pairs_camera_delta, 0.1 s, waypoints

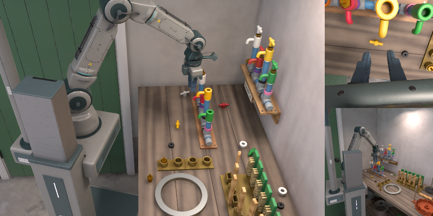R 128 -92 1504, 0 76 64, 26 62 -74, 26. Base. Camera 1898, 1 -76 -64

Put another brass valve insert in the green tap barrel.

position x=-35 y=+59 z=-39 rotation rx=+0.2 ry=+0.7 rz=+1.2 | base forward=+0 left=+0 turn_left=+0.0
